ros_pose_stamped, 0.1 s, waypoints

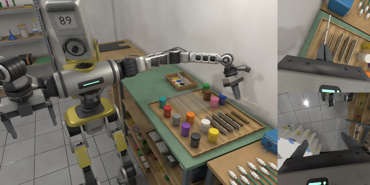R 320 -250 297, 0 0 -100, 0 100 0, 110. L 382 696 126, 49 5 -87, 10 -100 0, 2. Base. Camera 919 -166 705, -77 39 -51, 47 88 -5
right_pose: {position: {x: 0.3205, y: -0.2503, z: 0.2970}, orientation: {x: 0.000, y: -1.000, z: 0.000, w: 0.000}}
right_gripper: {position: 0.1100}
left_pose: {position: {x: 0.3816, y: 0.6963, z: 0.1255}, orientation: {x: -0.965, y: -0.049, z: -0.257, w: 0.012}}
left_gripper: {position: 0.0024}
base: {forward: 0.0000, left: 0.0000, turn_left: 0.000}

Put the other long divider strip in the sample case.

right_pose: {position: {x: 0.3201, y: -0.2501, z: 0.2972}, orientation: {x: 0.000, y: -1.000, z: 0.000, w: 0.000}}
left_pose: {position: {x: 0.3560, y: 0.6976, z: 0.1288}, orientation: {x: -0.958, y: -0.124, z: -0.258, w: 0.031}}
left_gripper: {position: 0.0002}
base: {forward: -0.0001, left: 0.0000, turn_left: 0.000}
